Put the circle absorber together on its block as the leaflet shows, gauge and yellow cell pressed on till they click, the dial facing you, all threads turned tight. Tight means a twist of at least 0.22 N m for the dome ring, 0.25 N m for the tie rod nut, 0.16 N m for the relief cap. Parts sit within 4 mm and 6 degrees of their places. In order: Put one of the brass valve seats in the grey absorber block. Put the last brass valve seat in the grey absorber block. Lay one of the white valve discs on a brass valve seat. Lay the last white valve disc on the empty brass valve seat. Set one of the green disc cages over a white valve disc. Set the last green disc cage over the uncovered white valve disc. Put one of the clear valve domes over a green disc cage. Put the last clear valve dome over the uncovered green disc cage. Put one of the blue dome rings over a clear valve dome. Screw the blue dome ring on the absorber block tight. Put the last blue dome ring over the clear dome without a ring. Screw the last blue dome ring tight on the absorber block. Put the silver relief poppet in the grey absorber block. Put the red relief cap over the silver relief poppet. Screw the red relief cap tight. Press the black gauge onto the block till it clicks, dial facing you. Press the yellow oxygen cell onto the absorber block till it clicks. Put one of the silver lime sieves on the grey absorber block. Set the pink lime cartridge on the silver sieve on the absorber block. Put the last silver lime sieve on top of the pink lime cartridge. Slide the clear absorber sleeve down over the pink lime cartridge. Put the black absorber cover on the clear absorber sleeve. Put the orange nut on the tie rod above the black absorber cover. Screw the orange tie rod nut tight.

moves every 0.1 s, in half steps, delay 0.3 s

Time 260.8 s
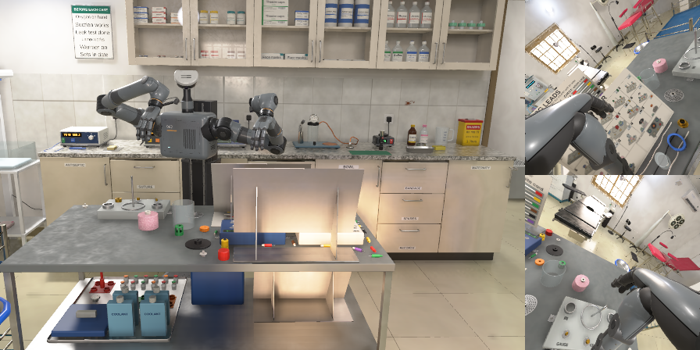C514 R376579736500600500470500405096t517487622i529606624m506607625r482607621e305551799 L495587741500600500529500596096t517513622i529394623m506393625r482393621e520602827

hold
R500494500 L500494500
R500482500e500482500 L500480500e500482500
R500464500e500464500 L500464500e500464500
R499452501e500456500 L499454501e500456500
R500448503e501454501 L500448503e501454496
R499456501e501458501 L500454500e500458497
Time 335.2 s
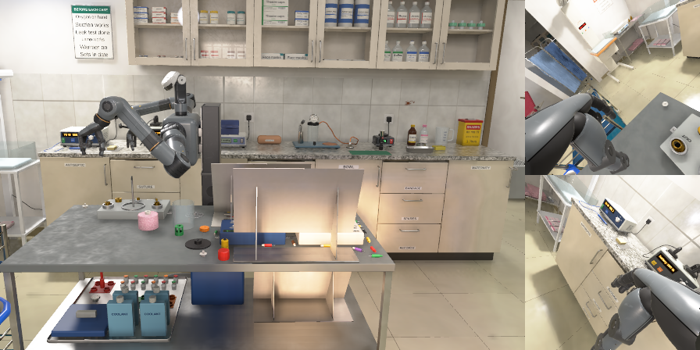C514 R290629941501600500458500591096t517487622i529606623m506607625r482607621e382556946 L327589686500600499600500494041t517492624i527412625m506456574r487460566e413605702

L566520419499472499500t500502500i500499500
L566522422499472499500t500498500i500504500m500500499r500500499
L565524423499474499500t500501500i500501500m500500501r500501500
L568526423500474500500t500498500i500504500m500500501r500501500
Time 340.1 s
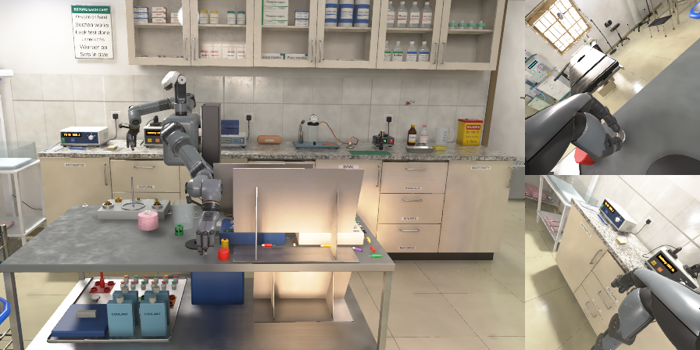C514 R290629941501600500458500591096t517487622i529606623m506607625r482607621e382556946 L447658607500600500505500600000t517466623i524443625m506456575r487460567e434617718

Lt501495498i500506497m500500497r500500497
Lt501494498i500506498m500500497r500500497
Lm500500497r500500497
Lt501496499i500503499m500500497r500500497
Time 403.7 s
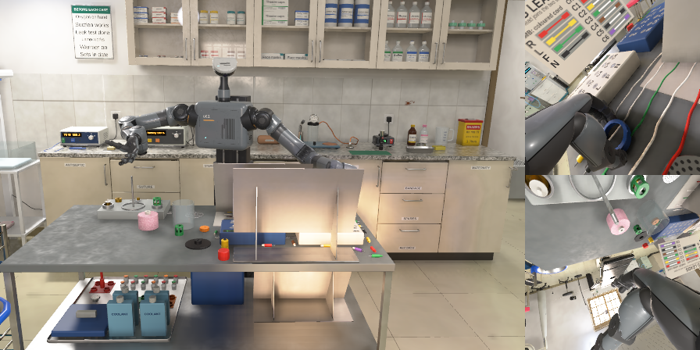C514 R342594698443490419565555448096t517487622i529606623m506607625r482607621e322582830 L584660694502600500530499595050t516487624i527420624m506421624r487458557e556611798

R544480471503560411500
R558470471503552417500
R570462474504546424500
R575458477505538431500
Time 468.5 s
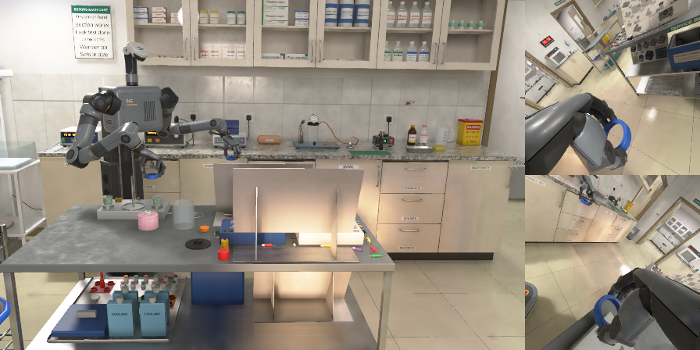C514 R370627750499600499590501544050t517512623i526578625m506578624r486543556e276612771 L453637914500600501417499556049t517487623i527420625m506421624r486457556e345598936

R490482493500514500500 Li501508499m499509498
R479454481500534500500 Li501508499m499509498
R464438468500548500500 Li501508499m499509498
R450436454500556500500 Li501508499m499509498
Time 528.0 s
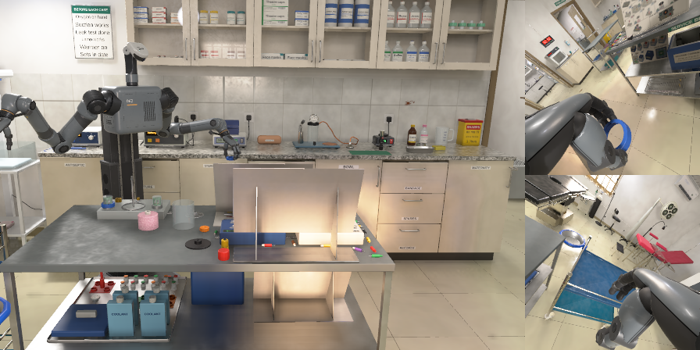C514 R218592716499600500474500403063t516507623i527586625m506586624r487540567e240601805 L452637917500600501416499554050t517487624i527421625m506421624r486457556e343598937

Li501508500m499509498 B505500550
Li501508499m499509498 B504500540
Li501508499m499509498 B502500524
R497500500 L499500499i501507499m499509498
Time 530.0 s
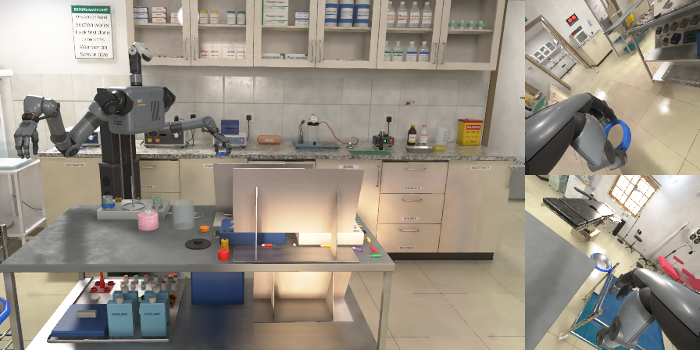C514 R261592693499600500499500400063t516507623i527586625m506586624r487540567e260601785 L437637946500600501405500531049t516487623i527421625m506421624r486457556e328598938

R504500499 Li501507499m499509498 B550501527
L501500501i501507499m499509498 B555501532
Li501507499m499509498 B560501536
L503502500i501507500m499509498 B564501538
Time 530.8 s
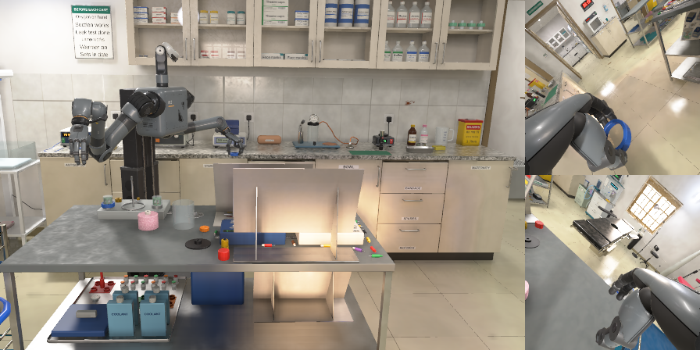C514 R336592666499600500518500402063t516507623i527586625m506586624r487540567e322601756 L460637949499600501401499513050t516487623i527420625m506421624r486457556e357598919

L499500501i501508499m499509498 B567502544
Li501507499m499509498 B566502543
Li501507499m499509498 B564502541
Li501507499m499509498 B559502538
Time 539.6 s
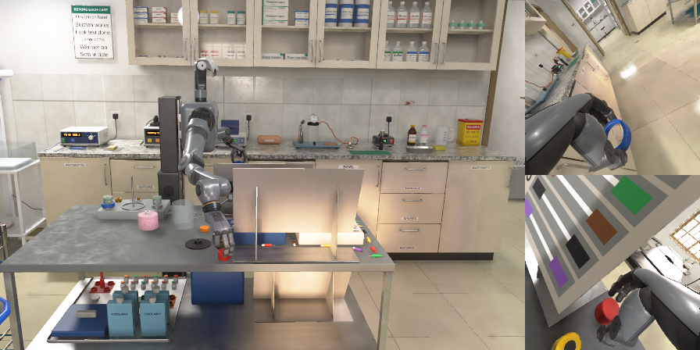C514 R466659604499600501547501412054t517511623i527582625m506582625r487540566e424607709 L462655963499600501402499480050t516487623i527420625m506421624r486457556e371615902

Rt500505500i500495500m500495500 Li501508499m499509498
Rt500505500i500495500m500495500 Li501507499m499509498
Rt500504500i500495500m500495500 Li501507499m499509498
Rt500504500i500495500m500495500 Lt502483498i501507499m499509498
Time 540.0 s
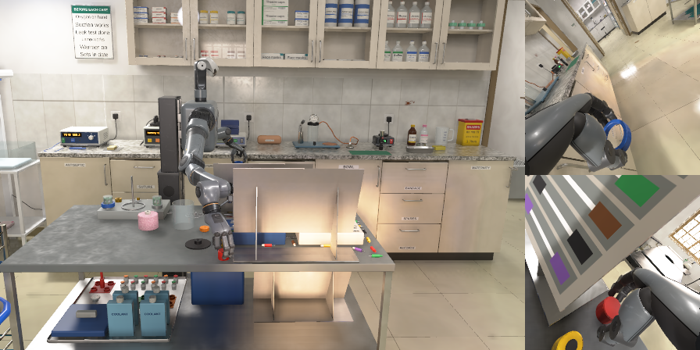C514 R465659605499600501547501412048t517514623i526579625m506579625r487540566e424607709 L462655963499600501402499480049t516487623i527421625m506421624r486457556e371615902

Ri500495500m500495500 Li501507499m499509498
Rt500504500i500495500m500495500 Li501507499m499509498
Ri500495500m500495500 Li501508500m499509498
Rt500499500i500500501m500494500 Li501508500m499509498
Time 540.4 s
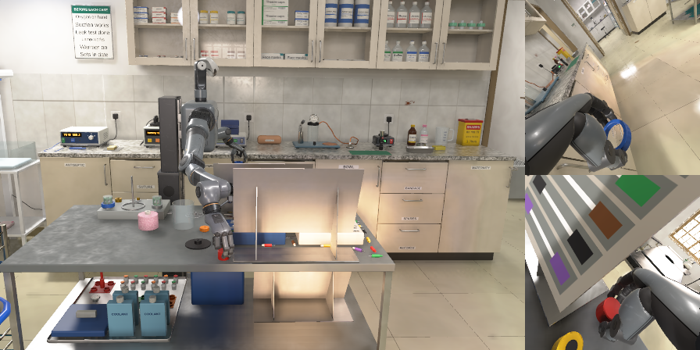C514 R465659605499600501547501412039t517518623i526574625m506573625r487540566e424607709 L462655963499600501402499480050t517487624i527420625m506421624r486457556e371615902

Rt500504500i500499500m500498499 Li501508500m499509498
Rt501510499i500497499m500497498r500500498 Li501508499m499509498
Rt501512498i500495498r500500497 Li501508499m499509498
Rt500509499i500496499r500500497 Li501508499m499509498
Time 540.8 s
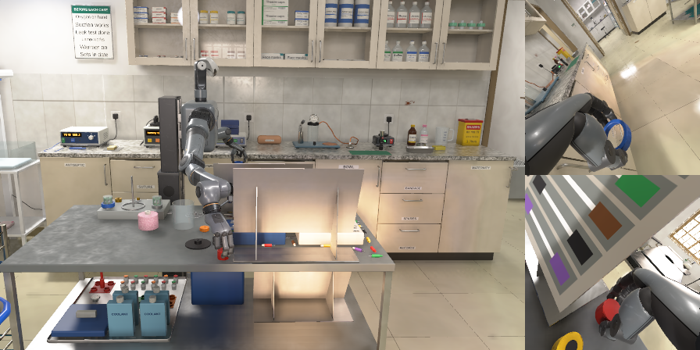C514 R466659605499600501547501412036t517518624i526571625m506569625r487540566e424607709 L462655963499600501402499480050t517487624i527420625m506421624r486457556e371615902

Rt500510498i500494499m500494499r500500497 Li501507499m499509498
Rr500500497 Lt501483498i501507499m499509498
Rr500500497 Li501507499m499509498
Rt501511498r500500497 Li501508499m499509498
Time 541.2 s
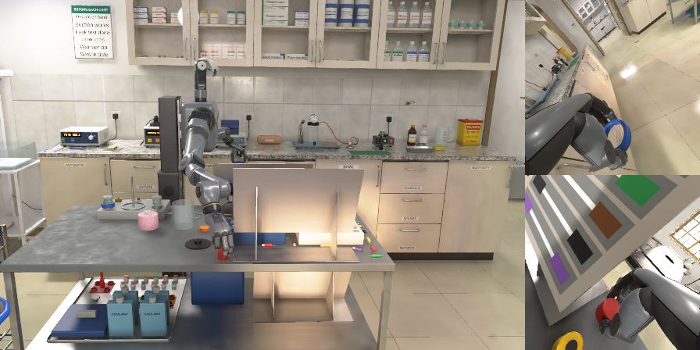C514 R465659605499600501547501412033t517521623i526570625m506570624r487540563e424607709 L462655963499600501402499480050t517487624i527421625m506421624r486457556e371615902

R499496499m500494498 L506496494500502500500i501508499m499509498
R492484497r500501497 L526484478500510500500i501507499m499509498
R477472491t501512498 L547470460500518500500i501507500m499509498
R452464485 L563462447500524500500i501507500m499509498
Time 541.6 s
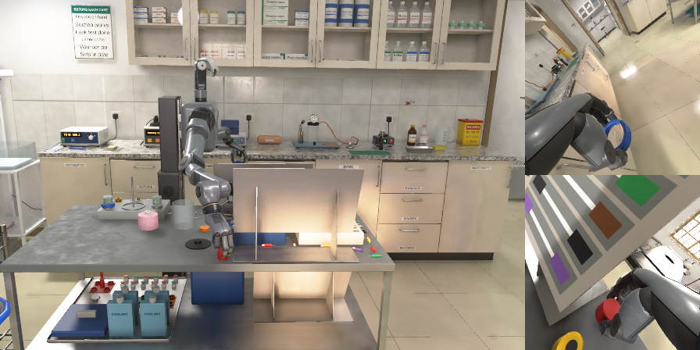C514 R465659605499600501547501412033t517520623i526570625m506569625r487540560e424607709 L462655963499600501402499480050t517487624i527421625m506421624r486457556e371615902

R431460484r500501499 L570458440500526500500i501508500m499509498
R419456492t501513498i500494499 L570456440500526500500i501508499m499509498
R418448505r500501499 L569456442499526499500i501508499m499509498
R421446522i499493499m500493498 L569456442499528499500i501508499m499509498
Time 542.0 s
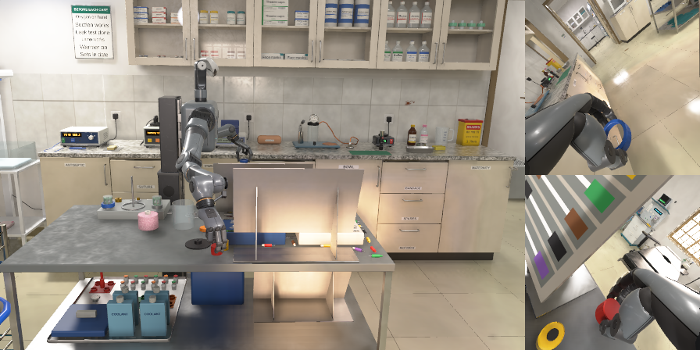C514 R456651602499600501547501412033t517520623i526570625m506569625r487541557e418604708 L475647952499600501400499497050t517487624i527420625m506421624r486457556e375616909

R426444539500500500500t501514498r500501500 L570456440500528500500i501507499m499509498
R436444551 L572458439500526500500i501507499m499509498
R447446563t501514497 L571458442500526500500i501507499m499509498
R459448573 L570456440497526500500i501508499m499509498
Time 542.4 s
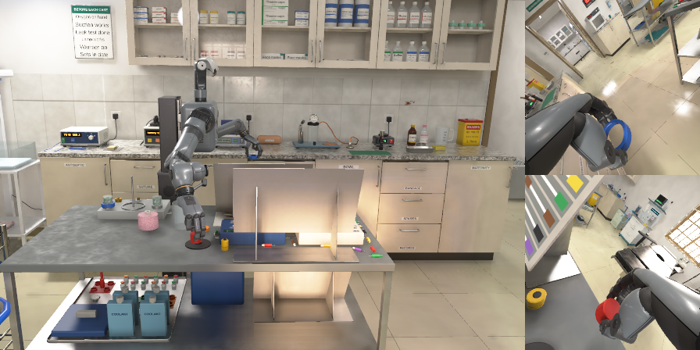C514 R438640606500600500547500412033t517521624i526570625m506569625r486543556e404606712 L490637938499600502402499518049t517487624i527420625m506421624r486457556e385616921

R471450579 L570456440497526500500i501508499m499509498
R482450585 L571456442499526499500i501508500m499509498
R493452588503498500500 L569458442499526499500i501507500m499509498
R503454589 L570458440500528500500i501508499m499509498
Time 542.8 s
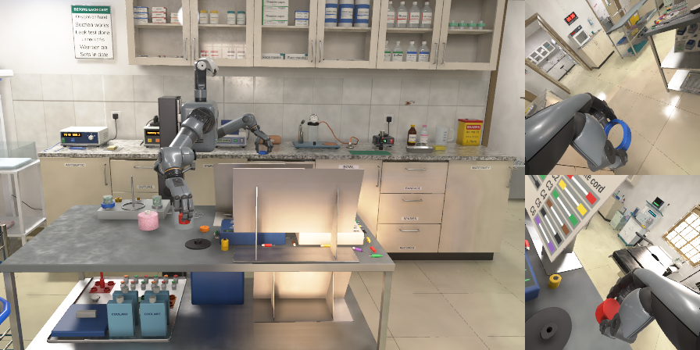C514 R429628621499600499547499412033t517521624i526570625m506569625r486543557e391611722 L506628925499600502407498537049t517487624i527421625m506421624r486457556e403614932

R512456589 L570456440501528499500i501508499m499509498
R521460588 L570456440499526499500i501508499m499509498e600480508
R526464581 L566458444499524499500i501507499m499509498e595482500
R526472564 L554466453499520499500i501507499m499509498
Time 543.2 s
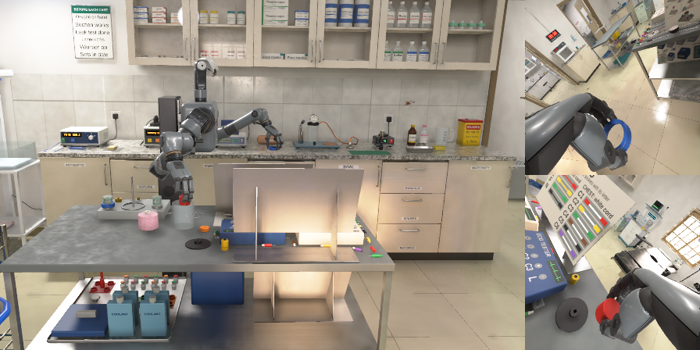C514 R428617641499600499548499412033t517521623i526570625m506569625r486543557e385615732 L521618912499600503417497555049t517487624i527421625m506421624r486457556e424609939

R521480544 L537476467499514499500i501507499m499509498
R510490521 L517488483i501508500m499509498
R503500506 Li501508500m499509498
Li501508499m499509498
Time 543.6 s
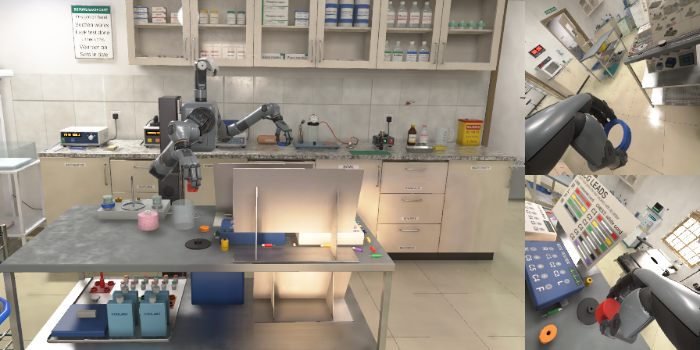C514 R434610655499600499548500412033t517521623i526570625m506569625r486543557e384617736 L533611902499600502426497567050t517487624i527420624m506421624r486457556e442605939

R500500500 Li501508499m499509498
R500498500 L501498501i501507499m499509498
R500488500e494486500 L501488501i501507499m499509498e500490500
R500474500e494470500 L500474500i501507499m499509498e500474500
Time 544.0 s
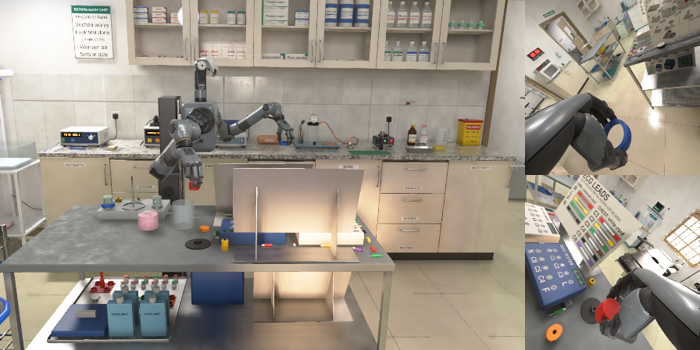C514 R434610656499600500548500412033t517521623i526570625m506569625r486543557e384617736 L534610902499600502426498567049t517487624i527421625m506421624r486457556e443605939

R500460500e499460499 L497460500i501508499m499509498e500460500
R500450500e501456496 L499450501i501508500m499509498e501454501
R500448500e500456494 L500448500i501508500m499509498e504454501
R501456501e500460497 L500456500i501508499m499509498e503458500
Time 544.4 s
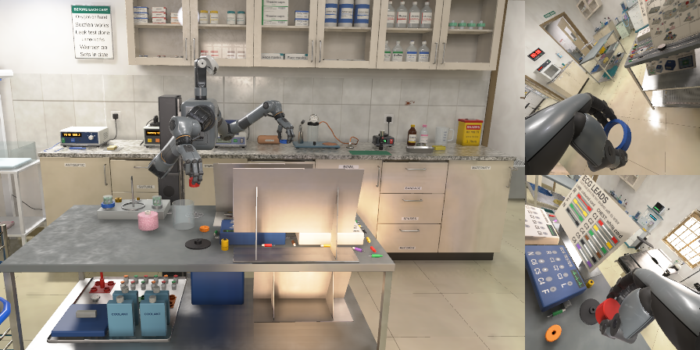C514 R434605656499600500548501412033t517521623i526570625m506569625r486543557e383611736 L534605902499600502426498567050t517487624i527420624m506421624r486457556e443600939

R500462500e500462500 L500462500i501508499m499509498e500462500
R500462500e500462500 L500464500i501507499m499509498e500462500
R500462500e500462500 L500462500i501507499m499509498e500462500
R500462500e500462500 L500462500i501507499m499509498e500462500
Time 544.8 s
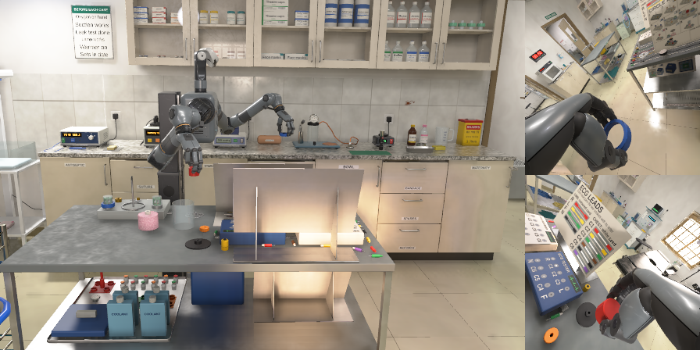C514 R434595656499600500548501412033t517521623i526570625m506569625r486543557e383602735 L534595902499600502426498567049t517487624i527421625m506421624r486457556e443591939

R500466500e500464503 L500466500t500483498i501508499m499509498e499464499
R500476500e500468508 L500476500i501508500m499509498e494468497
Li501508500m499509498
Lt501483498i501507499m499509498
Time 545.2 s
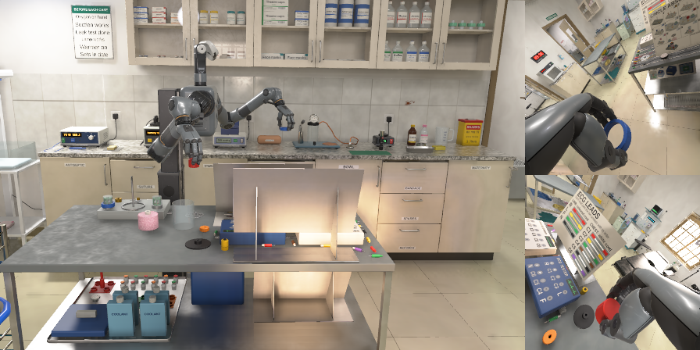C514 R434586656499600500548501412033t517521623i526570625m506569625r486543557e383594735 L534586902499600502426498567049t517487624i527420624m506421624r486457556e443582939

Lt502483498i501507499m499509498
Li501507499m499509498
Li501507499m499509498
Li501507499m499509498 B501500500
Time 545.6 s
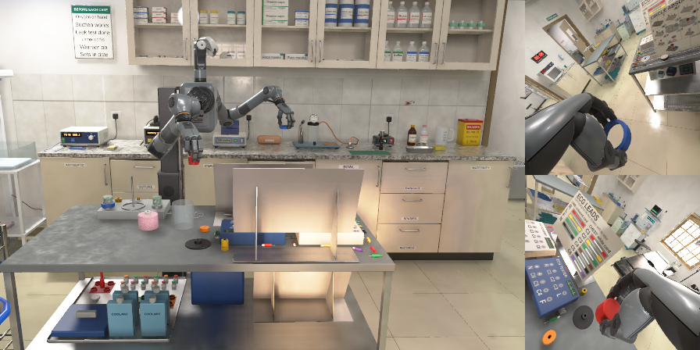C514 R434585656500600500548501412033t517521623i526570625m506569625r486543557e383592736 L534585902499600502426498567049t516487623i527421625m506421624r486457556e442580939

Li501507499m499509498 B506500502
Li501507500m499509498 B515500504
Li501507500m499509498 B524500508
Li501508500m499509498 B533500511
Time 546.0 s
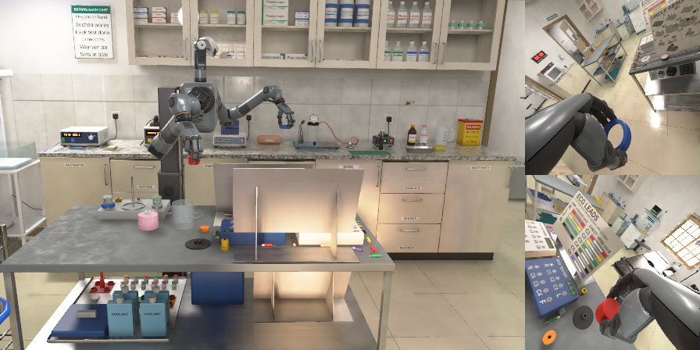C514 R434585656500600500548500412033t517521623i526570625m506569625r486543557e384592736 L534585902500600502426498567050t516487624i527420624m506421624r486457556e443580939

Li501508499m499509498 B542501513
Li501508499m499509498 B549501515
Li501508499m499509498 B554501515
Li501507499m499509498 B559501516
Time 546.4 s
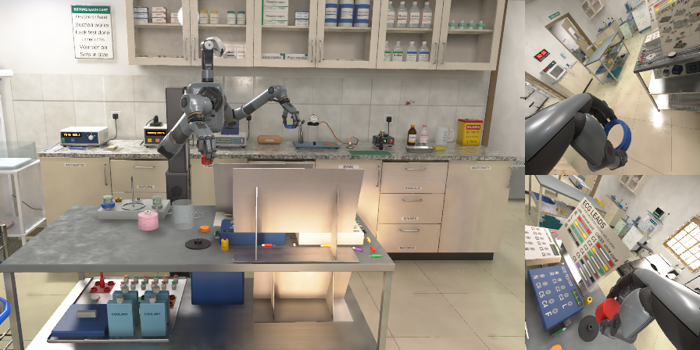C514 R454585657500600500550500414033t517521623i526570625m506569625r486543557e401592736 L546585906500600502424498565049t516487624i527420625m506421624r486457556e454580941

Li501507499m499509498 B564501518
Li501507499m499509498 B567501519
Li501507499m499509498 B569501519
Li501507500m499509498 B568501519
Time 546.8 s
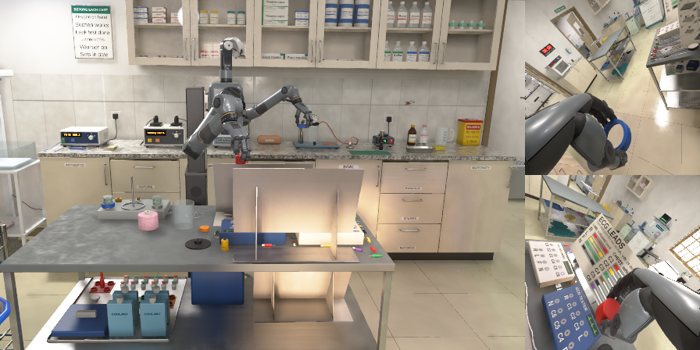C514 R488585662500600500555500416033t517521623i526570625m506569625r486543557e431592738 L567585915499600502421498561049t516487624i527420625m506421624r486457556e474580945

Li501507500m499509498 B566501519
Li501508500m499509498 B563501518
Li501508499m499509498 B560501517
Li501508499m499509498 B554501515
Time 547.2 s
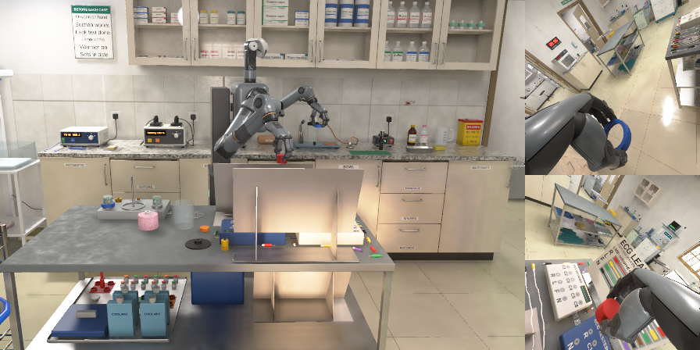C514 R528585669499600500560501420033t517521623i526570625m506569625r486543557e466592741 L593586926499600502417498556050t516487624i527420625m506421624r486457556e497580950

Li501508499m499509498 B548501513
Li501507499m499509498 B541501511
Li501507499m499509498 B533501509
Li501507499m499509498 B524500506
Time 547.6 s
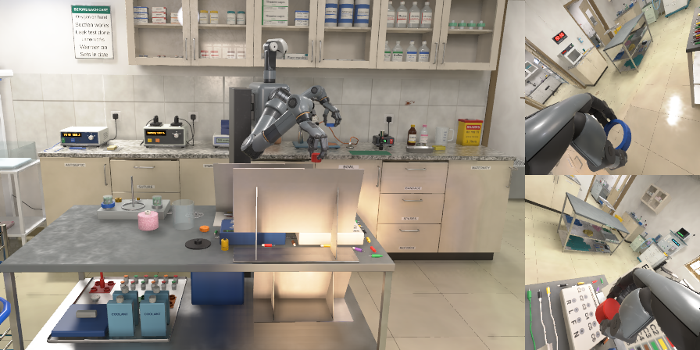C514 R560585677499600500564501423033t517521623i526570625m506569625r486543557e495592746 L612586937499600502415498552049t516487624i527421625m506421624r486457556e515580956

Li501507499m499509498 B515500502
Li501507499m499509498 B506500501
Li501507500m499509498
Li501507500m499509498
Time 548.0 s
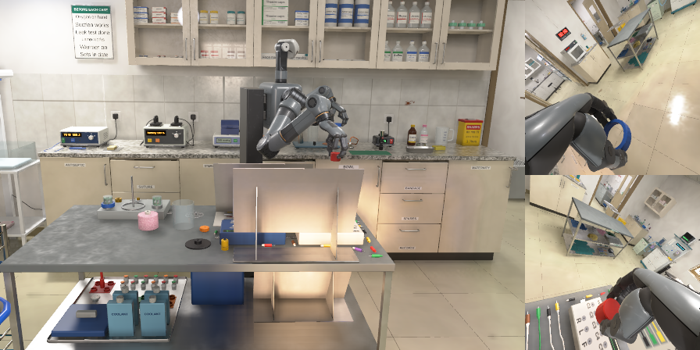C514 R574585681499600500565501424033t517521623i526570625m506569625r486543557e508592748 L621586942499600502414498550050t516487624i527420625m506421624r486457556e523580959

Li501508500m499509498
Li501508499m499509498
Li501508499m499509498
Rt502514497 Lt502483498i501508499m499509498
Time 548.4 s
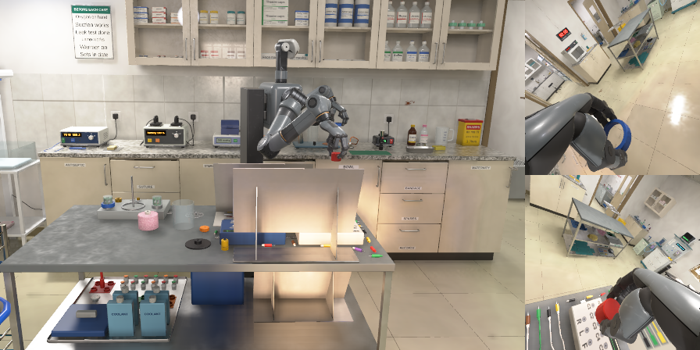C514 R574585680500600500565500424033t517521623i526570625m506569625r486543557e508592749 L620585942499600502413498550050t516487624i527420625m506421624r486457556e523580959

Li501507499m499509498
Li501507499m499509498
Li501507499m499509498
Li501508499m499509498
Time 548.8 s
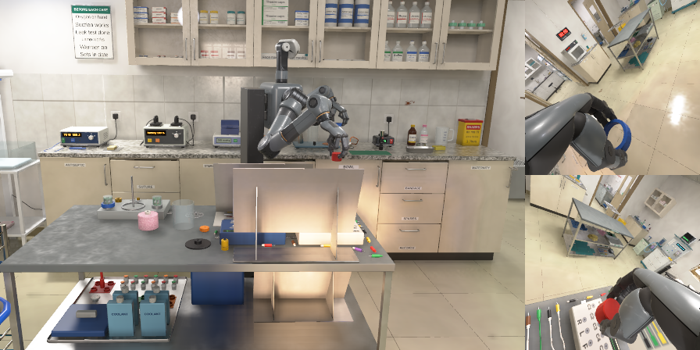C514 R574585681499600500565501424033t517521623i526570625m506569625r486543557e508592749 L620585942499600502413498550049t517487624i527421625m506421624r486457556e523580959

Li501508499m499509498 B497500495
Li501507500m499509498 B491500486
Li501507500m499509498 B485500475
R490500496 L493496496i501508499m499509498 B480501466
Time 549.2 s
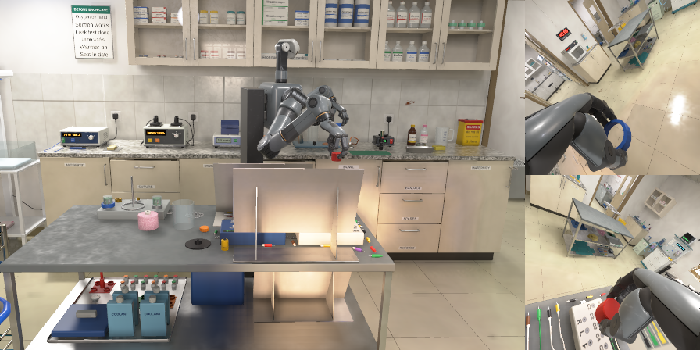C514 R574585680499600500565501424033t517521623i526570625m506569625r486543557e507592748 L620585942499600502414498550049t517487624i527421624m506421624r486457556e523580959

Li501508499m499509498 B474501458
Li501508499m499509498 B469501451
L499498499i501507499m499509498 B464502444
R496498501 Lt501483498i501507499m499509498 B460502436
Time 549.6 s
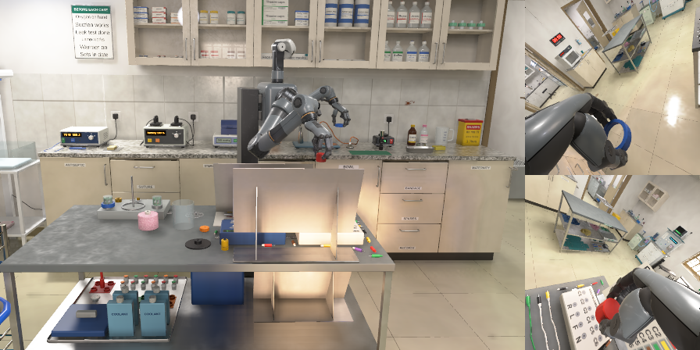C514 R549585673499600500557501418033t517521623i526570625m506569625r486543557e490591748 L621585929499600502419498559049t517487624i527421625m506421624r486457556e526580955

Li501507499m499509498 B456503431
L497498500i501508500m499509498 B454503428
Li501508500m499509498 B452503424
Li501508500m499509498 B450504422
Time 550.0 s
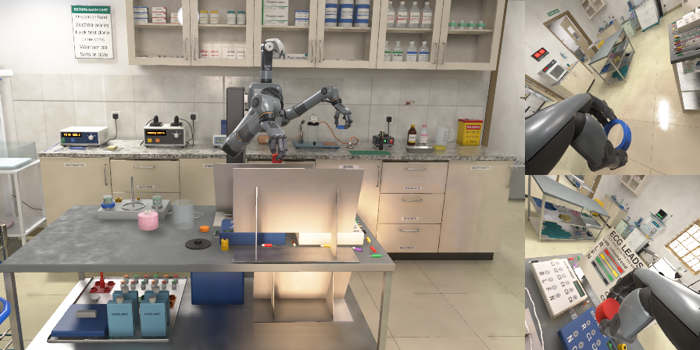C514 R507585667499600500543501410033t517521623i526570625m506569625r486543557e465591749 L620585907499600502430498571050t517487624i527420624m506421624r486457556e530580950

Li501508499m499509498 B450504422
Li501508499m499509498 B450504422
Li501508499m499509498 B451504425
Li501507499m499509498 B453504427
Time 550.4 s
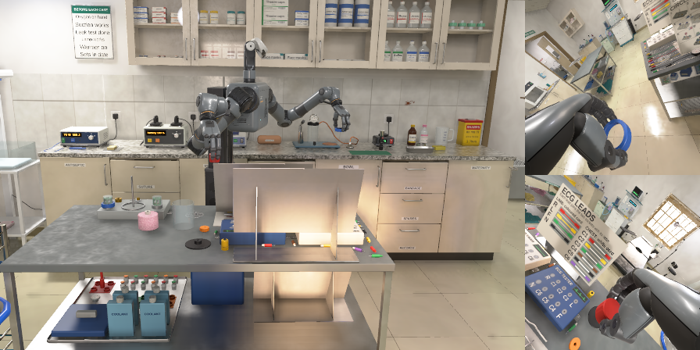C514 R436585671500600501517501402033t517521623i526570625m506569625r486543557e414591764 L610585872500600502451498587050t517487624i527420625m506421624r486457556e535580937

Li501507499m499509498 B455503431
Li501507499m499509498 B459503436
Li501508499m499509498 B463503442
Li501508499m499509498 B466502447
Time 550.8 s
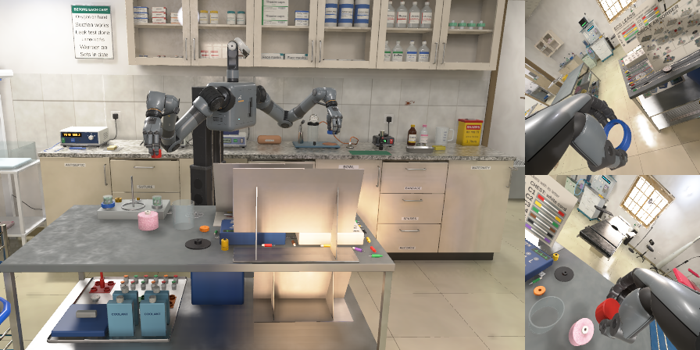C514 R378585691500600501494501400033t517521623i526570625m506569625r486543557e378591786 L593585846501600502472498596050t517487624i527420625m506421624r486457556e536580926

Rt500513497 L501502501i501508499m499509498 B471502456
Li501507499m499509498 B476502464
R504500499 Li501507500m499509498 B482501473
R506500497 L506502500i501507500m499509498 B488501483
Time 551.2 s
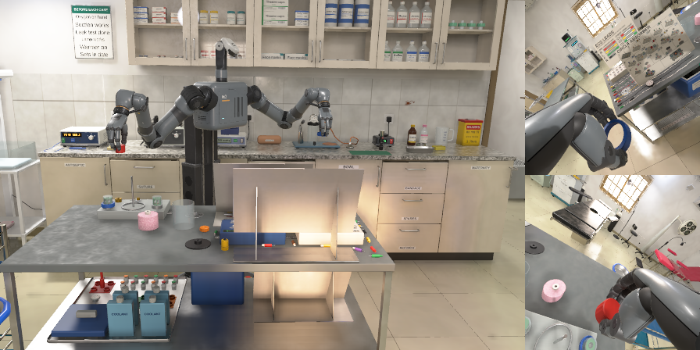C514 R340585713500600501478501403033t517521623i526570625m506569625r486543557e356592806 L578585830501600502489498599049t517487624i527421625m506421624r486457556e535580918

R507498496 L507502502i501508500m499509498 B494501491
R507498496 Li501508499m499509498
Li501508499m499509498
Li501508499m499509498
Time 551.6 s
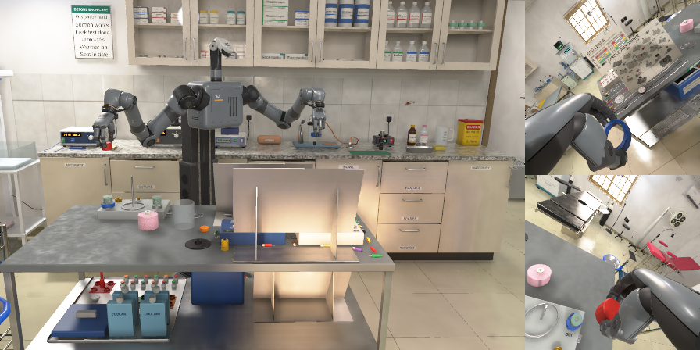C514 R328585722500600500472500404033t517521623i526570625m506569625r486543557e350592814 L572585826501600502495498600050t517487624i527420625m506421624r486457556e534580917

Li501507499m499509498
Li501507499m499509498
Li501508499m499509498
Li501508499m499509498
